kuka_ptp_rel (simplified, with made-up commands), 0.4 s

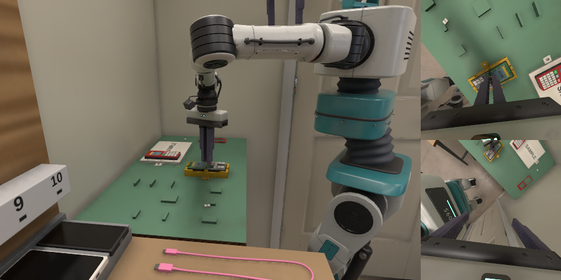R joints 153 7 -106 77 151 -108 0, 313 -27 504, -4 -11 -99, 92 -40 1, 128. L joints 93 61 -112 112 -97 72 -29, 409 294 58, 0 1 -100, 99 15 0, 9. Torso joints 389. Base. Camera -126 938 388, 60 -74 -30, -78 -63 0

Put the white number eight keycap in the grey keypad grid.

L: PTP_REL {A1 -1.21, A2 -1.05, A3 -0.72, A4 6.29, A5 -3.75, A6 -0.41, A7 26.95}
L: GRIP(8.8)
